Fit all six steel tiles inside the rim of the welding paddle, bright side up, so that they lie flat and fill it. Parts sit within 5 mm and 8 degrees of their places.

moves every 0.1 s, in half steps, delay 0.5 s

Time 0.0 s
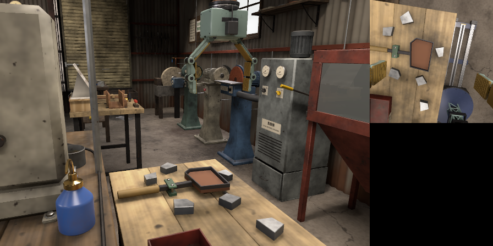C514 R524525460500600500594500534176e592366400

hold
B496500500
B485500500
B469500500
B456500500
B448501500
B445501499
B448500499
B455500500
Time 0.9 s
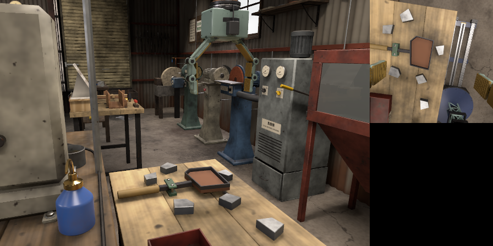C514 R526526455500600499594500534176e594366395

B467500500
B482500500
hold
hold
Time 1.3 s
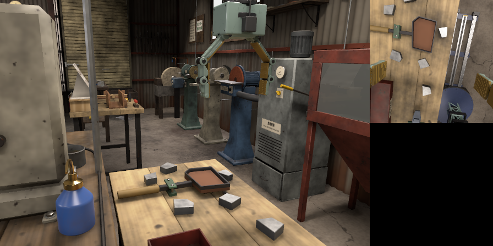C514 R534525434500600500594500534176e602366373

hold
hold
hold
hold
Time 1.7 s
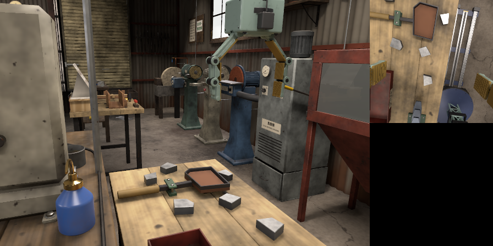C514 R537525425500600501594500534176e606365364

R488510497500516500460
R473520495500534500460
R459534491500550500460
R451540489500562500500
R443546489502568501460
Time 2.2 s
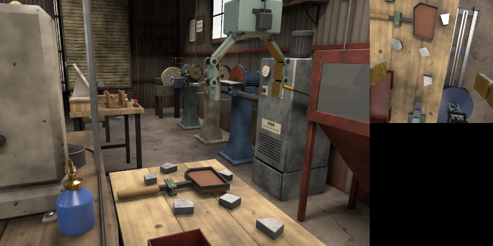C514 R537525425500600500594500534176e605366365

R442548488502570501460
R442550488501570503460
R442554488501570503460
R442558488501570503460
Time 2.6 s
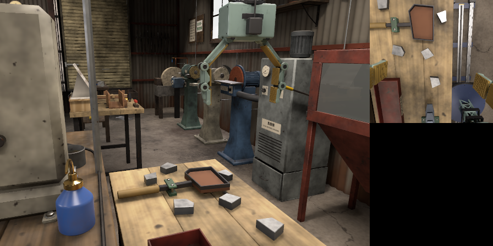C514 R532529424501600500599499512167e600369366

R442562488502572504460
R445568487502572504460
R445572487501570503500
R446584488501568503500
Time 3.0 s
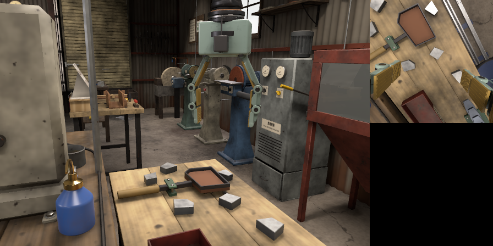C514 R519541421501600500589499455116e586379369

R448592489502564504500
R459592491502550504500
R473584495502534504500
R486568496500520504500
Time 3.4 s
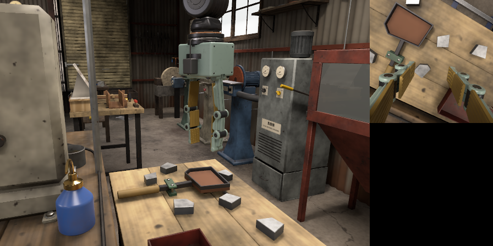C514 R506555419501600500554499416058e573390372

R494548499500508504500
R499524502
hold
hold
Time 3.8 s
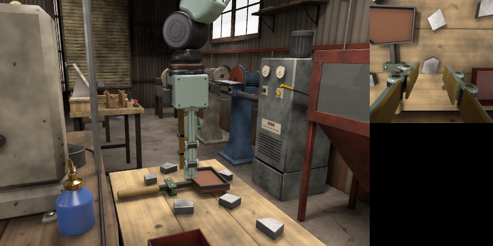C514 R497574417502600500514499401054e561403375

R500500500502500501500
hold
hold
R500516500
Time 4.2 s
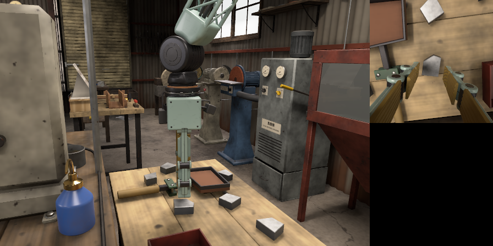C514 R495582417501600499508499400054e559407377

R500534500
R500544500
R500538500
R500530500
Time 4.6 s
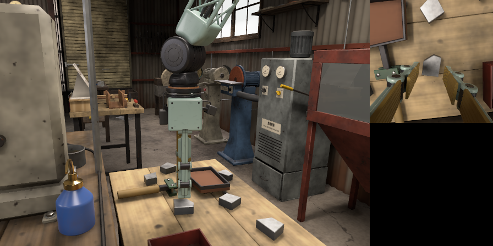C514 R495582416500600500508500400054e559407376

R500520500
R501508498
hold
R500500500
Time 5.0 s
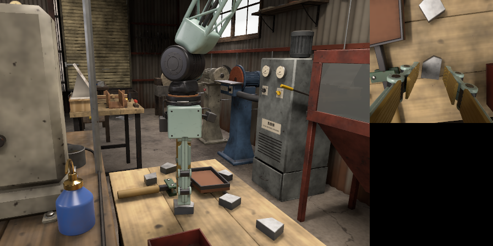C514 R495589416500600500508500400054e556412378

R500498500500500500477
R500500500
hold
hold
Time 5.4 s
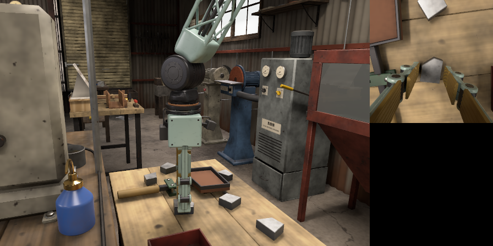C514 R495593416500600500508500400054e555414379

R500500500
hold
hold
hold
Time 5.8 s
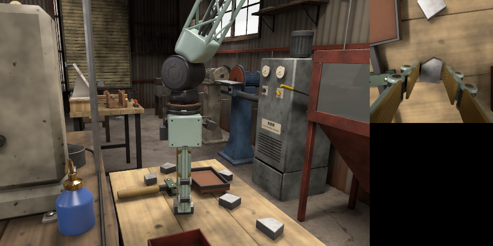C514 R495593416500600500508500400043e555414379

R501476503500496500500
R501454510500488500500
R506440529500466500500
R510448546498444499500
R511464556498432499500
R510474560500430500500
R511484558502430501500
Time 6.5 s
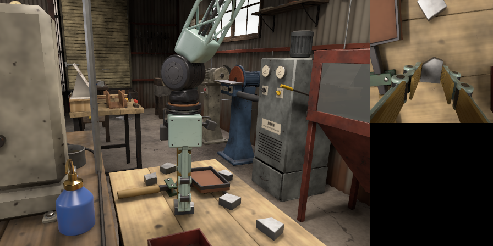C514 R495592416500600500509500400043e556413378

R511488558502430501500
R512492557502428501500
R511494558502428501500
R511496558502430501500
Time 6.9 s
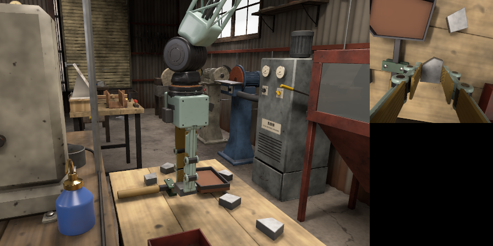C514 R497581426501600499550499413043e562408383

R510498557502430501500
R511500558503428499500
R512502557502430501500
R511504551502436501500
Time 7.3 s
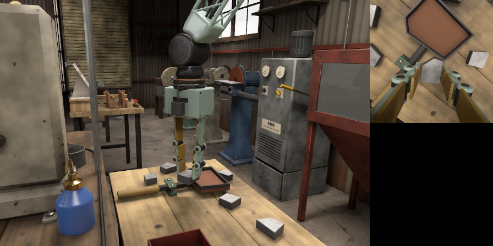C514 R499579437500600500583500445043e565410387

R510506546502444501500
R505508534503458499500
R506508525503470499500
R503504511502484501500
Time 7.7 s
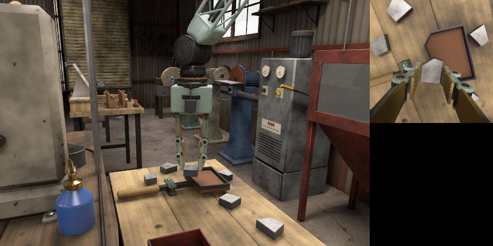C514 R502579451500600500600500502043e568414396

hold
R500496500
hold
hold
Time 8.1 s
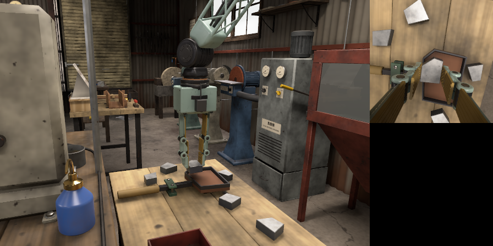C514 R504581459500600499593500536043e568417400

hold
R500498500
R501502498
R501506498
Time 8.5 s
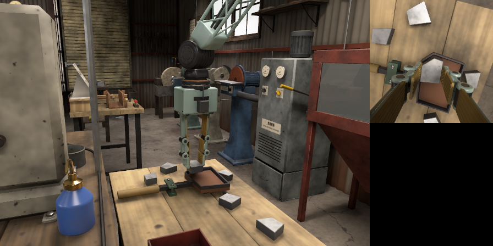C514 R504582461499600500591500542043e569418401

R500508500
R500506500
R500506500
R500506500500498500500
R498506499
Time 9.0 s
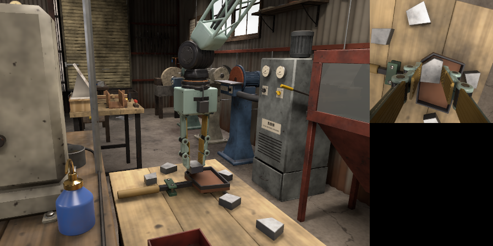C514 R504582461500600500591500542043e568419401

R498504499
R500504500
R500504500
hold
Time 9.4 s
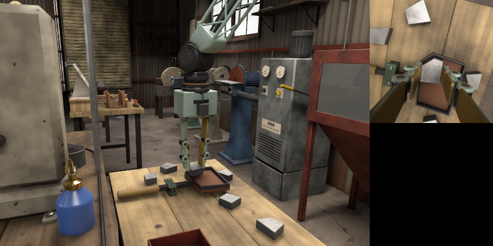C514 R504585461500600500591500542043e568420402

hold
R500500500500500500510
R500500500500500500507
hold
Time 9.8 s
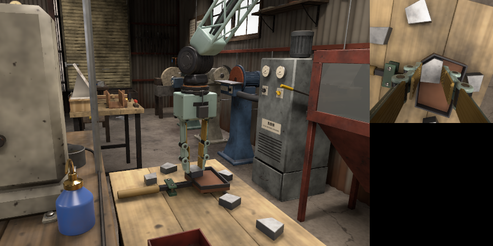C514 R504586461500600500590500543043e567421402

hold
R500496500
R499476502500504500500
R491456506500512500500
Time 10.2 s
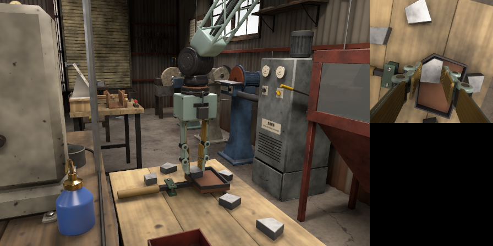C514 R504587461500600500590500543043e567421402

R474458519500534500500
R456476534498556499500
R445494541498568499500
R442498545500572500500
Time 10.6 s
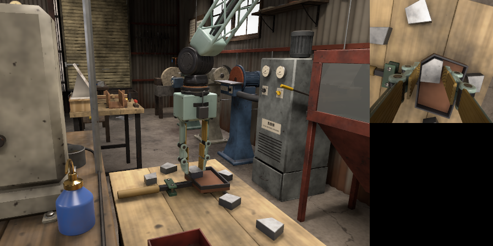C514 R504585461499600500591500542050e568420402

R441504544502574501500
R443510543502574501500
R448514539502566501500
R455516536503558502500
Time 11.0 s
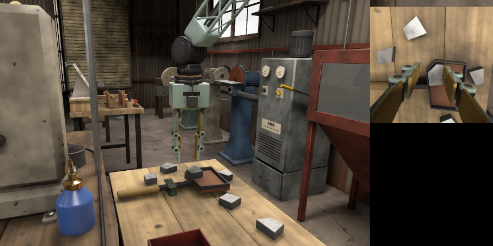C514 R496578467500600499600500508050e566424403

R464520528503544502500
R474520519502532504500
R487516511502516504500
hold
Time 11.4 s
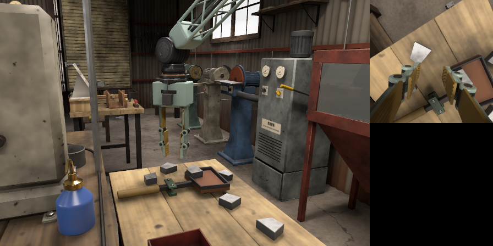C514 R484579476501600499590498457050e560438407

R500500500502500501500
hold
hold
R499518502
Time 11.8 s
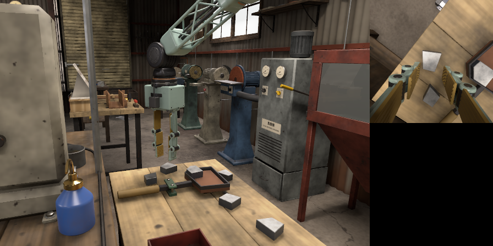C514 R479583480501600499577499436050e557447409

R499534502
R499544502
R500536500
R500526500
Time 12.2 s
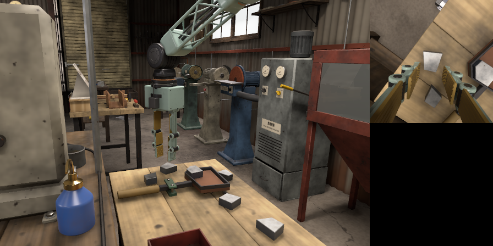C514 R479583480500600500577500436050e557446409

R500520500
R500508500
hold
hold
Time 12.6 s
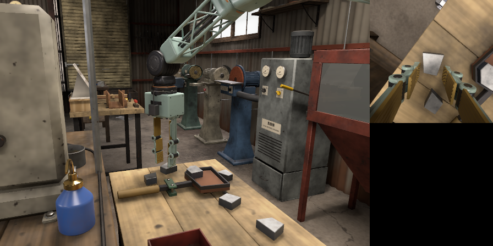C514 R478590480500600500577500436050e556451410

R500500500500500500480
hold
hold
hold
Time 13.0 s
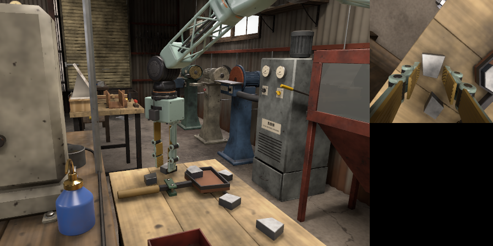C514 R479593480500600500577500436050e556453410

hold
hold
hold
hold
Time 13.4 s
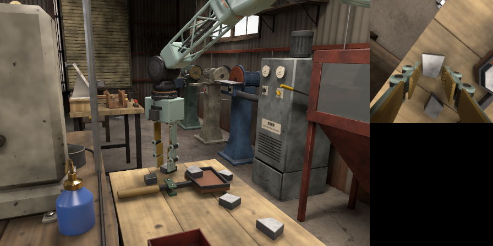C514 R479593480500600500577500436042e556453410

R503474499500496500500
R505452499500488500500
R516438496500468500500
R529446492500446500500
R535458489500434500500
R536468487498430499500
R536482487498430496500
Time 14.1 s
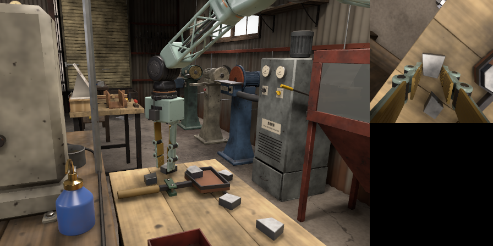C514 R479590480500600500578500437041e557449410

R538484488498430496500
R535484489499430497500
R535486489501430498500
R535492489501430498500
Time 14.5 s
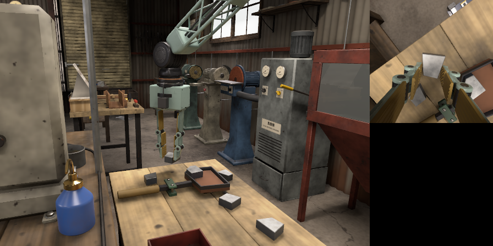C514 R485580478498600501596502473041e562436407

R538490488499430497500
R538492488499430497500
R537494490498430499500
R535494489500430500500
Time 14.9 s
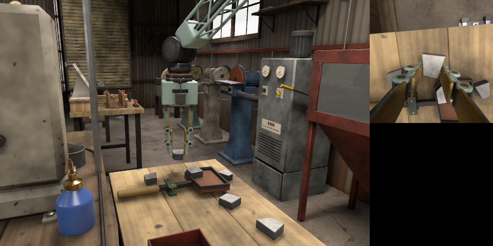C514 R492578476499600500598501519041e565431407

R535498489498430499500
R536498487501430498500
R538498488501430498500
R535500489501430498500
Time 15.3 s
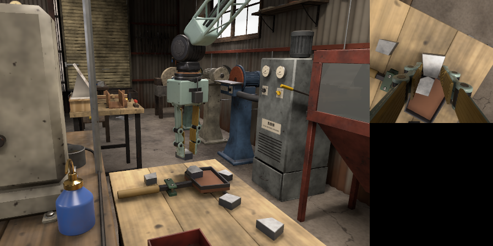C514 R500576473499600500571500571041e570422406

R534500490499430497500
R532502489498436499500
R530504490498446499500
R523506493500458500500
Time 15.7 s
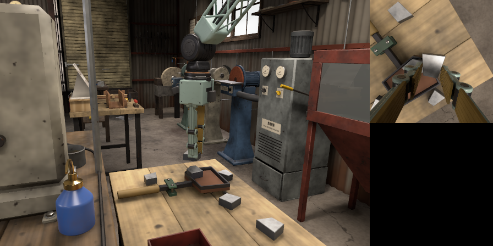C514 R508577471499600500526500597041e573417405

R515508495498470499500
R508504498498484499500
hold
hold
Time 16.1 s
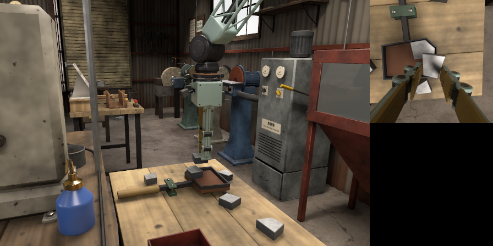C514 R515577468500600500477500597041e576414405

R498496499
hold
hold
R500500500
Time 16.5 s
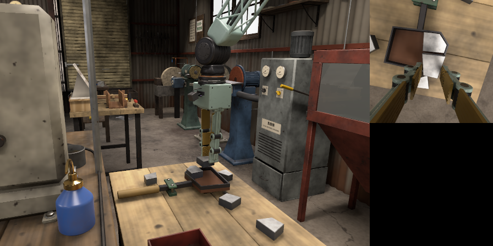C514 R518579468500600499459500591041e577414405

R500504500
R500508500
R500508500
R500508500
R500508500
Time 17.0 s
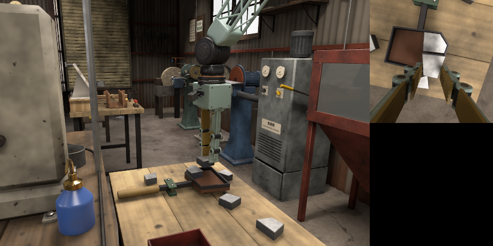C514 R518579467500600500459500591041e577414405

R500508500
R500506500
R500506500
R500506500
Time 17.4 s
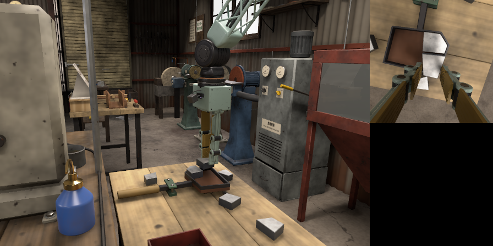C514 R518581467500600500459500591041e576415406

R500508500
R500508500
R500508500
R500508500
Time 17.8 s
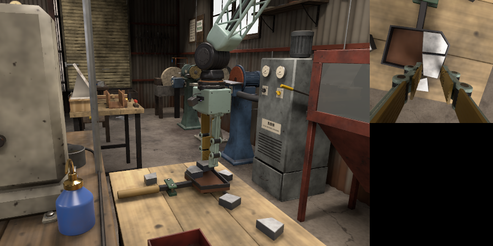C514 R518583467500600500459500591041e576416406

R500504500
hold
hold
R500498500
